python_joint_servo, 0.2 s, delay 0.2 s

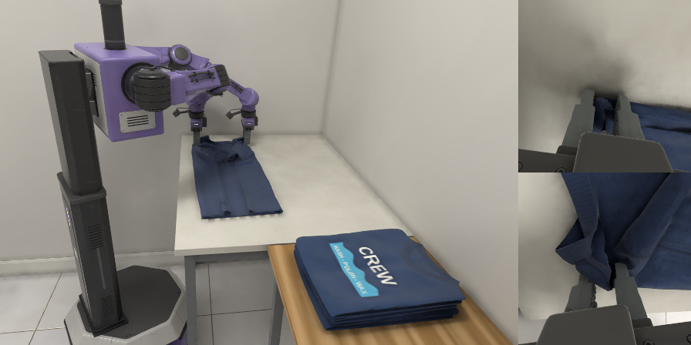R joints 90 -19 61 65 -61 -67 128, 420 191 22, 5 11 -99, -45 -89 -12, 24. L joints 95 -3 35 46 -31 -70 28, 634 101 22, 5 10 -99, -45 -89 -11, 24. Torso joints 770. Base. Camera -296 -1230 638, 55 72 -44, 81 -58 6
right.servo_j([1.570, -0.336, 1.063, 1.138, -1.064, -1.175, 2.230])
right.gripper.move(0.024)
left.servo_j([1.656, -0.044, 0.615, 0.798, -0.536, -1.214, 0.487])
left.gripper.move(0.024)
torso.move(0.770)
base.move(0.000, 0.000, 0.000)

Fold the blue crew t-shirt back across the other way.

right.servo_j([1.566, -0.313, 1.059, 1.185, -1.275, -0.929, 2.253])
left.servo_j([1.657, -0.118, 0.492, 0.756, -0.622, -1.229, 0.581])
torso.move(0.768)
